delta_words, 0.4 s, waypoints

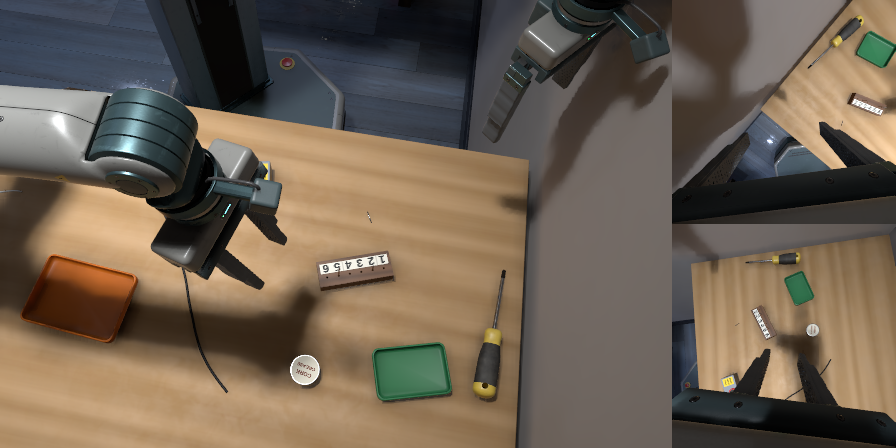R -85 622 216, 25 97 -4, -43 8 -90, 50. L 265 607 432, 0 100 0, -77 0 -63, 128. Camera 1625, 1 92 39, 100 -1 0

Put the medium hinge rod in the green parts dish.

R right 109 down 88 away 35 tipnear 5 ccw 25 tipright 16 close 26 L right 0 tipaway 0
